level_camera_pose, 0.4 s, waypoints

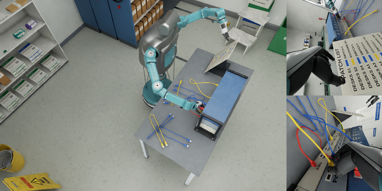R 361 1587 788, 41 86 -31, 62 -1 78, 15, tips 15 25 124, 15 67 125, 7 44 74. L 652 1345 1410, 56 82 -6, 11 0 99, 46, tips 15 -5 124, 15 -88 126, 6 -44 74. Base. Camera 2526, -7 85 52, 100 9 0
R590897447541586469562499578015t500500500i500500500m500500500 L663836602556582494511500599046t500500500i500500500m500500500 B500500500

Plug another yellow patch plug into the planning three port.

R575886457541586469562499578015i499501501m499500503 L663836603556582494511500599046i500501500
